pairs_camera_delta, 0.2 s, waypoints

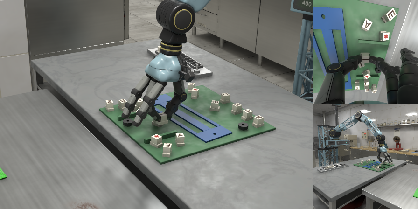R 16 23 1456, -12 93 35, -82 10 -57, 17, tips 0 -22 175, 30 104 173, 0 18 178, -30 102 173. Camera 702, 2 -91 -42

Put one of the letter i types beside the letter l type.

position x=+1 y=-49 z=+10 rotation rx=+0.9 ry=+0.1 rz=-0.3 grip=-15 thumb thumb_x=+0 thumb_y=+9 thumb_z=-3 index index_x=+0 index_y=-2 index_z=+1 middle middle_x=+0 middle_y=-14 middle_z=-5 ring ring_x=+0 ring_y=-6 ring_z=+3
